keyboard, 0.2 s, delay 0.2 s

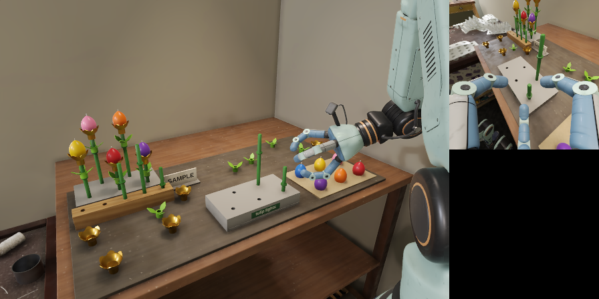R 174 311 619, -90 43 5, 28 49 82, 59, tips 0 -37 139, 33 19 139, -33 19 139. Base. Camera 452, -1 41 91, 100 2 0

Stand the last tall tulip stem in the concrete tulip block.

> a6 r8 s1 i4 q3 l6
